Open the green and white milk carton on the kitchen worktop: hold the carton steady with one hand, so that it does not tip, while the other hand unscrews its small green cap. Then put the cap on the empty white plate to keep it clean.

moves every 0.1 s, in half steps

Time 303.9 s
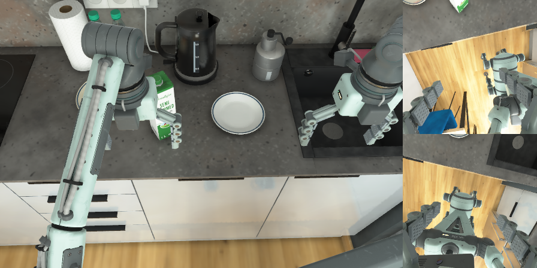C556 R567626334500600500600500503116e625597282 L473627332500600501600500503116e459606257

R500500500500500500460
R497500503500518500460e500502508 L498502511500502500500
R495500506500546500460e502508521 L493506529500506500500e496506528
R491502513500572500500e501512528 L488514549500512500500e492512547
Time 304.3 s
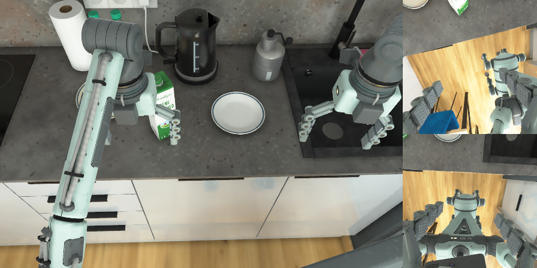C556 R566626335500600500599500486108e625598284 L472627334500600501600500501116e459606260

R487504518500594500460e491508522 L484518562500516500500e493514558
R487504518500608500460e484504515 L482520567500518500500e496516564
R487504518500610500464e481502509 L482520567500518500500e501516561
R487502518500610500500e482502511 L480522566501520501500e500520559
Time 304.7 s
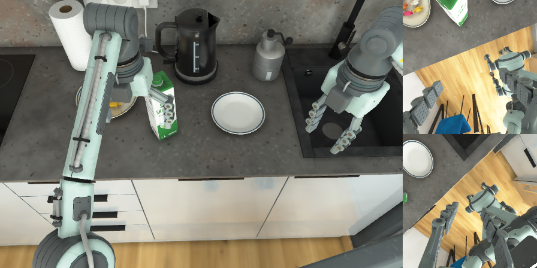C556 R563627339500600500552500415046e622599287 L468632351500600500599500486116e459610274

R487502518500610500500e482504511 L479524565501524501500e498524558
R485502516501612501500e480502506 L477526560505526494500
R485502516501612501500e482504508 L477528555512524484500
R485502516500610500500e481504512 L478526545516524480500
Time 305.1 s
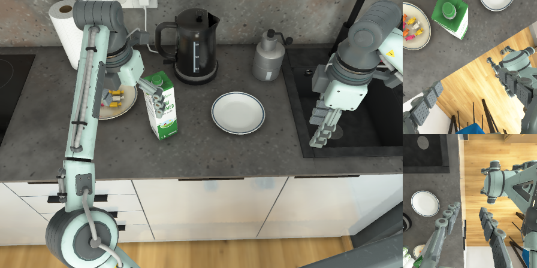C556 R560627343500600500471500404046e618600290 L463638363508600505594494467116e457616285

R487504518500610500500e478502509 L479524541519524477500
R488504519500610500500e481504509 L480524536522524476500
R485502516500610500500e482506513 L481524529522522476500
R485502516500612500500e479504508 L481524523523522478500
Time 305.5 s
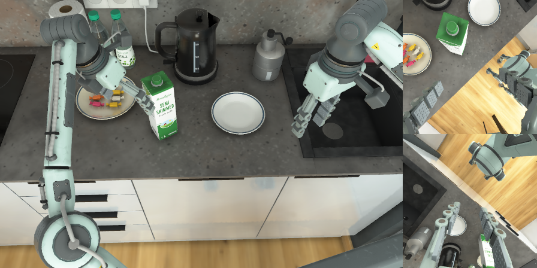C556 R557628347500600500409500459046e613601292 L459643371528595516584484449116e449623286

R487502518500612500500e478506507 L480526522525522479500
R487502518500610500500e481508512 L480524519525522479500
R487504518500610500500e478506509 L481524518525522479500
R485502516501610499500e479508511 L481524518526520480500
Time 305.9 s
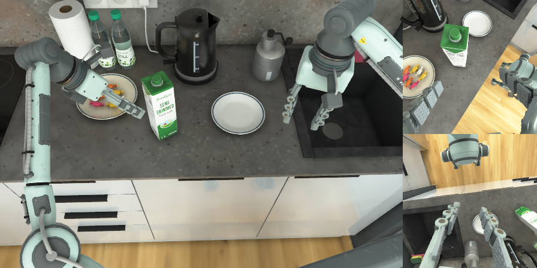C556 R554629351500600499409500541046e608602295 L454649375546585527571483432116e440632283

R485502516501612499500e479510514 L482524516528520482500
R487504518500612500500e479510511 L482524516528520482500
R488504519500610500500e479512514 L484524518529518480500
R487502518500610500500e476510511 L484524520530516482500
